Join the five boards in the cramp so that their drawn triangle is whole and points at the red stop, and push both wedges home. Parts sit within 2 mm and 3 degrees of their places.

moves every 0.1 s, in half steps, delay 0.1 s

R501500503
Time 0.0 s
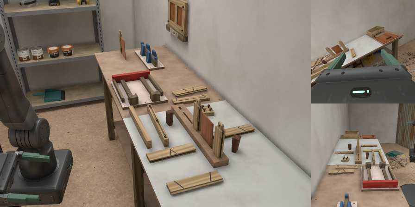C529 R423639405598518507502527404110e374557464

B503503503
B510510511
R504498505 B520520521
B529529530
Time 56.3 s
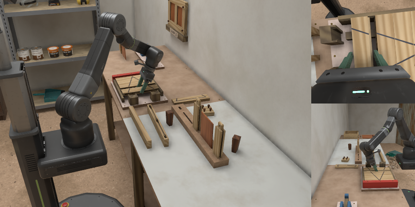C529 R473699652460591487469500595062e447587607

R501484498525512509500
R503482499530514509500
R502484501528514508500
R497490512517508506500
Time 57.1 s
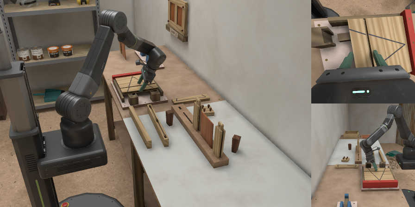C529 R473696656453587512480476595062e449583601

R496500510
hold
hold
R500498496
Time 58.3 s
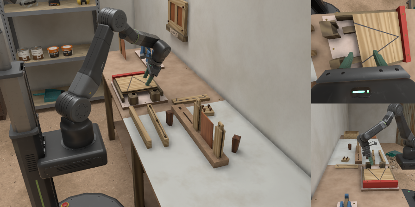C529 R488685653462592514479477595062e451579594

R608496470500500474500
R608498470498500477500
R608500470494500480497
R608500470491500480500
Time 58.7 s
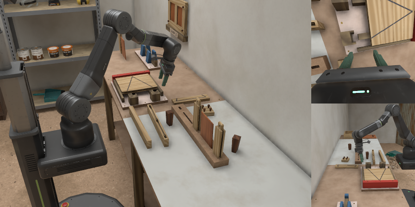C529 R509684648477596514475481595062e456581593

R608500470490498482500
R607502472489498484500
R604508472489500484500
R587526476489502484500
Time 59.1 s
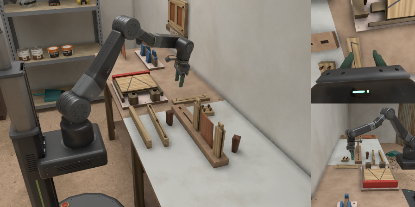C529 R533684642490599506473491596059e466589594

R566544480492502486500
R538546488496500491500
R513538494
R501526498
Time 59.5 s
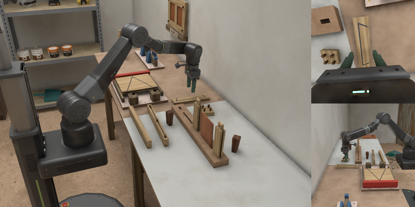C529 R548692638499600500473500596059e473598596

R498516499
R499506497
hold
hold
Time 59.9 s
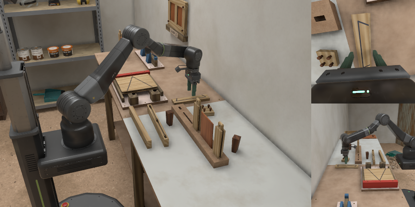C529 R549697638500600500473500596059e474600597

hold
R498514496
R498532496
R499538497
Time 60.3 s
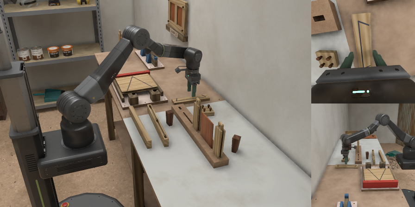C529 R549699638500600500473500596059e475600597

R499532497
R498522496
R498516496
R499510497
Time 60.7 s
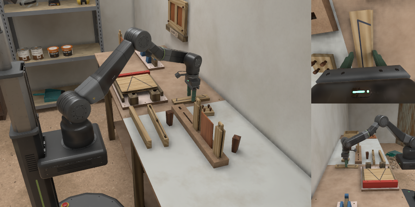C529 R549706638500600500473500596059e476603599

R500506500
R498502499
hold
R499498497
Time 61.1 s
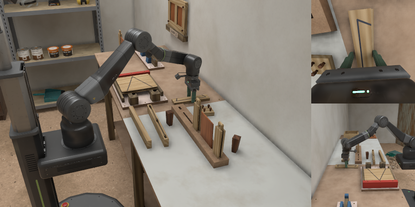C529 R549707638500600500473500596059e477604599

R499498497500500500480
hold
R498498499
hold
R498496499
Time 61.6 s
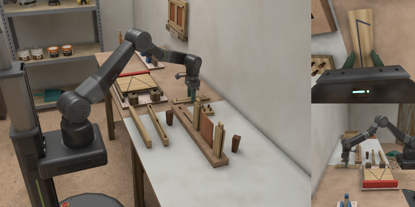C529 R549707638500600500473500596049e477604599

R499482497
R499462497
R498436499
R494420499
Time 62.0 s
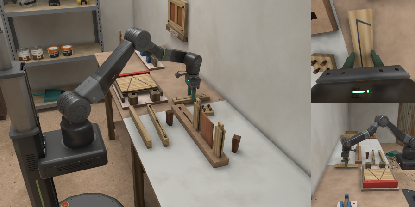C529 R549702638500600500473500596049e475601598

R472412499
R447418503500498500500
R421436506
R403460506500498500500
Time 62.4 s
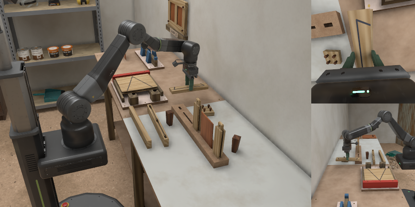C529 R543686638500600500472500596049e469592595

R395482506500498500500
R393492507499498502500
R393496507499498502500
R393498507500498500500
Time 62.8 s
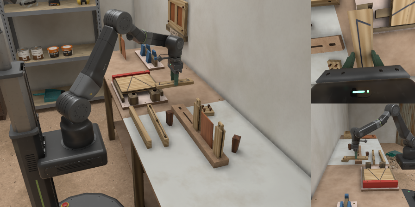C529 R521681640500600500471500596049e454579592

R393498507500498500500
R393498507
R393500507502498501500
R398504505502496501500
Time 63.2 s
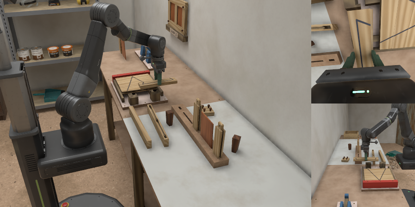C529 R495681642501600500470500595049e437570588

R414514503
R433524501
R461528502
R484526499
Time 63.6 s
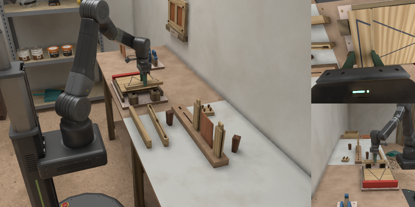C529 R479684643501600500468500595049e431568588

R497518498
R499512497
hold
hold
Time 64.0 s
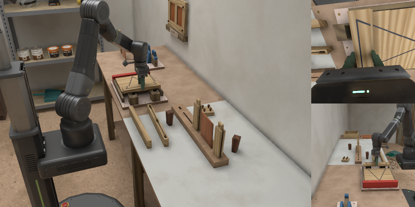C529 R477689643500600500468500595049e431569590

hold
R500512496
R499526494
R501528494
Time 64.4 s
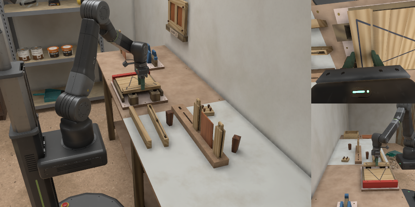C529 R476690643500600500468500595049e432569591

R501520494501500498500
R501516494
R499512494
R499508497
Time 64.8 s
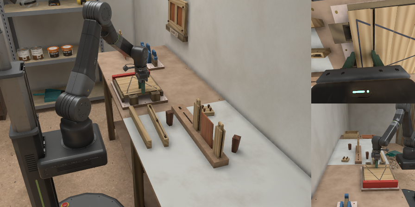C529 R477696642501600501468500595049e433571593

R498506499500500500510
R499502497500500500503
R499500497502500501500
R498498499514500504500
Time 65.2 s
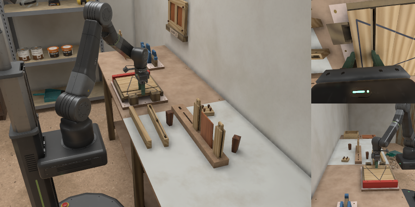C529 R477698642501600500468500595057e434572594

R497494501526500507500
R497490501533498511500
R498490499531498510500
R498494508520500505500
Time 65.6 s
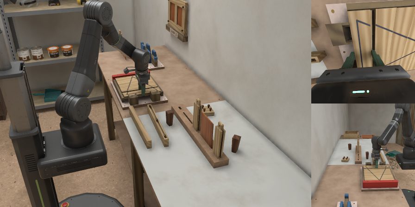C529 R477697642494598519468480593052e436569588

R492498516
R492500516
R495500511
R499498506
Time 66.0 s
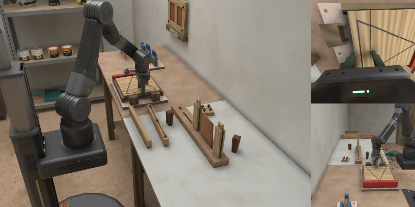C529 R476696645493597525468474591052e436569588

hold
R498498503
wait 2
R500498496
R504494490
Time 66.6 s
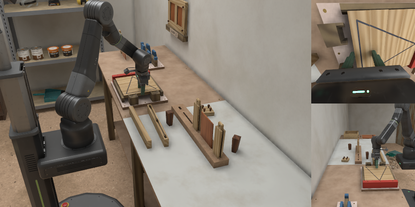C529 R476696645493597524468475592053e436569588

R505480484
R508468479
R515464460502500497500
R526466439502500492500
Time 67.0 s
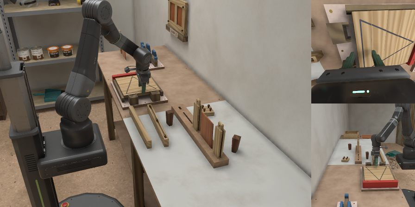C529 R477692642493597525468474591052e435567585

R537470422502502485500
R541476410501502479500
R543480407498500480500
R544484405494498482500
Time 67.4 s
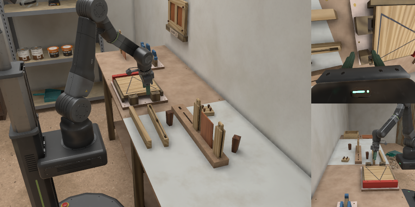C529 R486686624505596526466477591052e432562573

R544486405493498484500
R545486403491498485503
R545486403491498485500
R544486405491498485504
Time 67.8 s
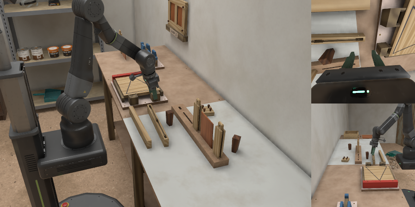C529 R496683604515596522462485591052e430559563

R544486405489498484500
R546488406489498484500
R542494416491498488500
R538502430492500490500
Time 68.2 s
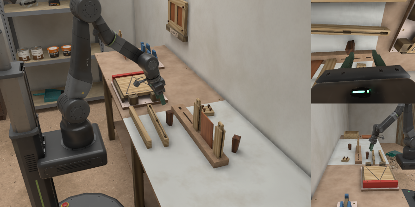C529 R506680583526595516460496591056e430557556

R531512453494500494500
R520518475
R511516490
R507512497
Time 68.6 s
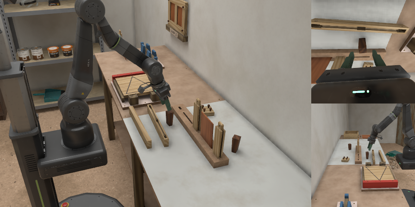C529 R512683575529595513459500591056e434558555

R502506501
hold
R498500499
hold
R500502500
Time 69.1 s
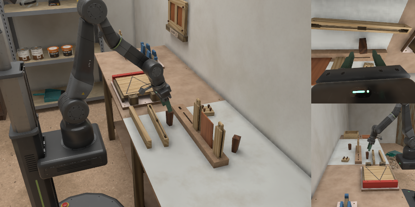C529 R512684575529595513459500591056e436559555

R505520503
R510540506
R513546506
R513540506
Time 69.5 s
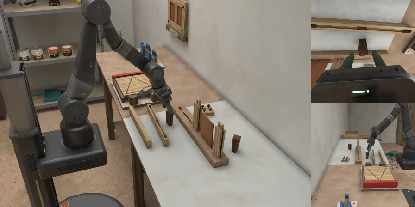C529 R514689575529595513459500591056e440561558

R509528505501500498500
R503518502501500498463
R500508500
hold
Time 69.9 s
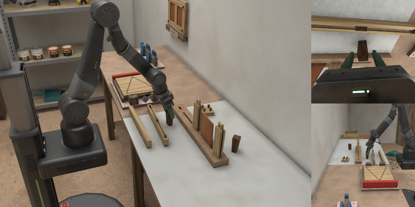C529 R516696577530595513459500591056e447564561

hold
hold
hold
R498496499
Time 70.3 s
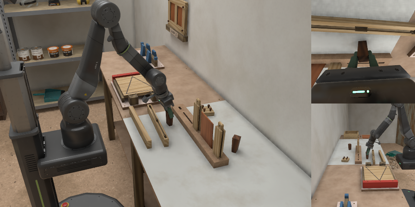C529 R516696577530595513459500591029e448564561

R498482499
R498462499
R494440506500498500500
R487424513500492500500
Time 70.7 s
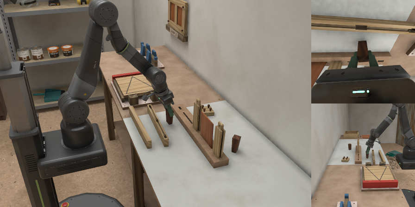C529 R516691577529595513459500591029e441561558

R467426531501474498500
R448438550501454498500
R438456563501444498500
R434474570501440498500
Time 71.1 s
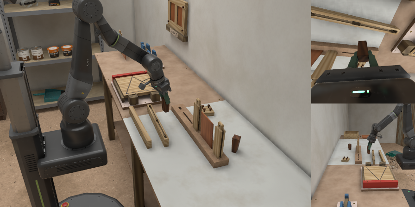C529 R509677583527594519443500582029e430557554

R432486573503440499500
R430492572503440499500
R431494570504438500500
R429496569504438500500
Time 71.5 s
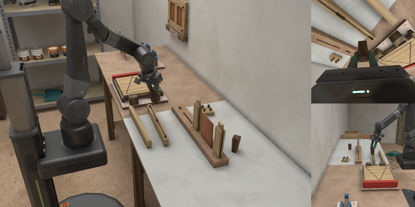C529 R495673599518594530413501549029e422555553

R430496572504440500500
R430496572503440499500
R431496570503440499500
R434498570503442502500
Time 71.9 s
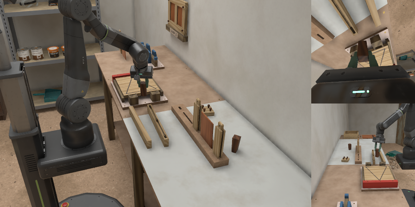C529 R477672616500593537400501499029e420556555

R441504562503452502500
R450510551502468501500
R465514535502484501500
R480518518
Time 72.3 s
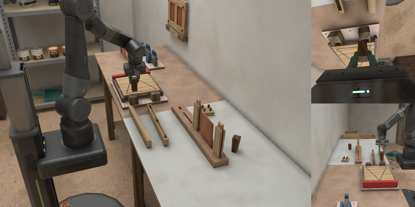C529 R466673627489592537404500470029e420556560

R491516506
R497512501500500500500
R500506500
hold
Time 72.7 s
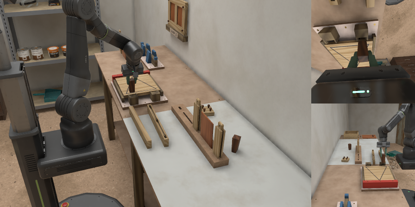C529 R463677630488592537405500468029e422557563

hold
hold
R501510498
R501524498502500501500
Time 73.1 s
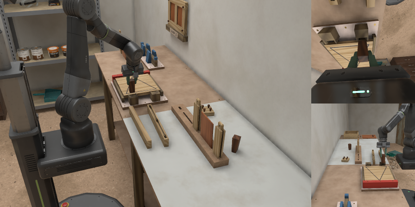C529 R464678630488592537405500468029e422557564

R501532498
R500534500
R499532502
R500534500
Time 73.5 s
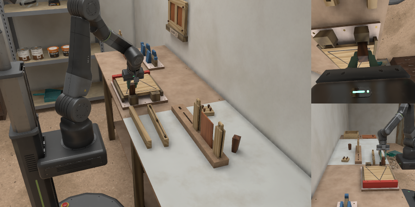C529 R464683630487592537405499468029e425559567

R500538500
R500538500
R500536500
R498532499
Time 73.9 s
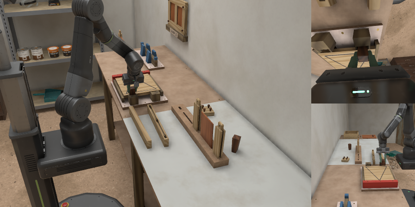C529 R463691631487592538405500468029e429561573

R499522497
hold
hold
R499506497
R499500497498500499517
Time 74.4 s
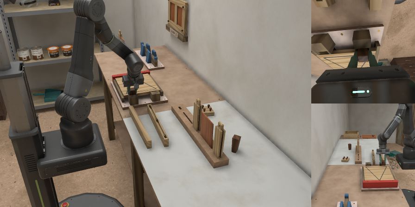C529 R463692631487592538405500468029e430562574

R499498497
hold
hold
R501498498
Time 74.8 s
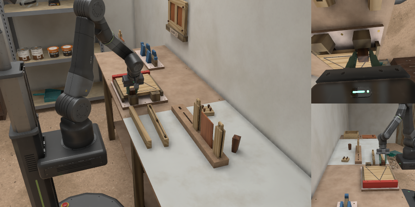C529 R463692631487592538405500468046e429562574

hold
R499496497
R499480497
R498460499
